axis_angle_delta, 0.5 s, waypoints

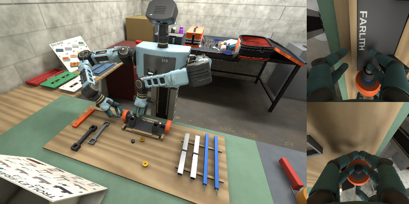R 324 -192 45, -21 58 -79, -97 0 26, 0, tips 19 -4 130, 19 9 130, -19 17 131, -19 -15 131. L 294 -56 58, 8 -7 -99, 100 0 8, 44, tips 19 30 131, 19 -30 131, -19 -30 131, -19 30 131. Base. Camera 927 222 652, -78 -24 -58, -31 95 3

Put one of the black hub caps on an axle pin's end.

right position: 0.0 0.9 -0.3; rotation: 1.00 0.01 0.00 1.6; thumb: 0.0 0.2 -0.1; index: 0.0 -0.4 -0.1; middle: 0.0 -0.6 -0.2; ring: 0.0 0.5 -0.2
left position: 0.0 0.0 0.0; gripper: 4.4; thumb: 0.0 0.0 0.0; index: 0.0 0.0 0.0; middle: 0.0 0.0 0.0; ring: 0.0 0.0 -0.1
base: 0.0 0.0 0.0
